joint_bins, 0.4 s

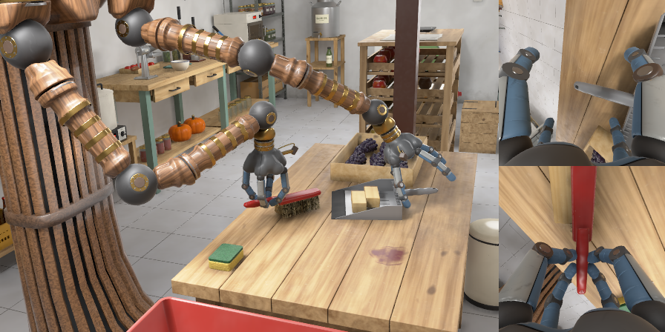R joints -2 32 -49 92 31 -109 140, 564 149 77, -5 10 -99, 15 -98 -11, 25, tips 0 -23 175, 20 5 174, 4 21 174, -21 -3 174. L joints -8 81 123 45 -83 -30 6, 1003 431 83, 55 14 -82, -38 -83 -40, 195, tips 0 110 179, 110 0 179, 0 -110 179, -109 0 179. Torso joints 427. Camera 1169 -1314 721, -39 87 -32, 92 39 -5

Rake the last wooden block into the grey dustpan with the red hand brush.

127 129 83 145 66 129 115 13 128 128 128 128 128 128 128 128 128 128 128 128 128 128 128 128 128 128 129 255 128 128 128 128 128 128 128 128 128 128 128 128 128
